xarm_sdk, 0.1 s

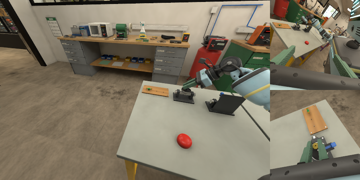R 621 -392 98, 39 56 -73, 82 -57 0, 16. L 341 233 314, 5 -97 -24, -91 -14 38, 110. Base. Camera 213 -16 432, 78 -14 -61, -18 -98 0
right.set_servo_cartesian([620.9, -392.4, 97.7, -179.7, -43.4, 54.7])
right.set_gripper_position(126)
left.set_servo_cartesian([340.7, 233.1, 314.5, 121.6, -63.1, -25.7])
left.set_gripper_position(850)
base.move(0.0, 0.0, 0.0)

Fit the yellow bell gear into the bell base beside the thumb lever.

right.set_servo_cartesian([621.0, -392.6, 90.6, -179.8, -43.4, 54.7])
right.set_gripper_position(103)
base.move(0.1, 0.2, 0.0)
